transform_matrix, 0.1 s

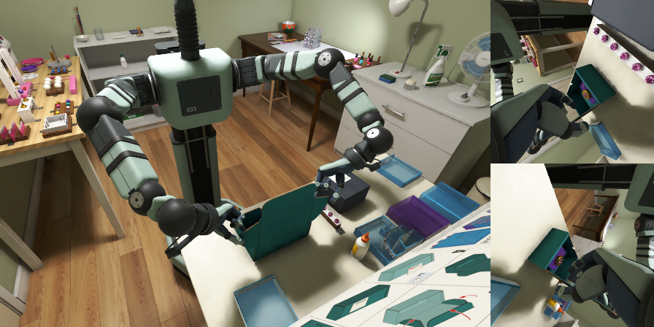R 598 -51 139, 42 59 -69, -89 42 -18, 20, tips 13 16 105, 13 60 105, 5 36 62, -8 34 55. L 585 205 145, 50 -53 -68, 83 53 20, 19, tips 13 -17 105, 13 -60 105, 5 -37 62, -8 -34 55. Base. Camera 946 -196 670, -71 31 -63, 41 91 0
right matrix: -0.190 -0.888 0.418 0.598 -0.689 0.424 0.588 -0.051 -0.700 -0.176 -0.693 0.139; gripper: 0.020; thumb: 0.013 0.016 0.105; index: 0.013 0.060 0.105; middle: 0.005 0.036 0.062; ring: -0.008 0.034 0.055
left matrix: -0.252 0.828 0.501 0.585 0.662 0.525 -0.535 0.205 -0.706 0.197 -0.680 0.145; gripper: 0.019; thumb: 0.013 -0.017 0.105; index: 0.013 -0.060 0.105; middle: 0.005 -0.037 0.062; ring: -0.008 -0.034 0.055
base: 0.000 0.000 0.000

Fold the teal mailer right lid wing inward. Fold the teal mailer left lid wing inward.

right matrix: -0.190 -0.888 0.419 0.598 -0.689 0.425 0.588 -0.051 -0.700 -0.177 -0.692 0.139; gripper: 0.014; thumb: 0.013 0.020 0.105; index: 0.013 0.055 0.105
left matrix: -0.252 0.828 0.502 0.585 0.661 0.525 -0.535 0.205 -0.706 0.197 -0.680 0.145; gripper: 0.013; thumb: 0.013 -0.021 0.105; index: 0.013 -0.056 0.105
